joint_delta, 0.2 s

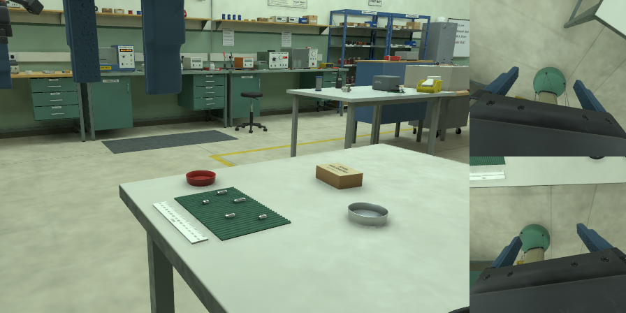R joints 110 72 -94 124 -77 98 -127, 596 -373 239, 0 0 -100, 0 -100 0, 110. L joints 94 51 -81 124 99 -98 74, 617 173 202, 0 0 -100, 0 -100 0, 110. Torso joints 613. Camera 473 -636 250, 64 72 -26, 75 -66 1

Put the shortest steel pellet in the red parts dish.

R500500500500501500501460 L500501500500500499500500
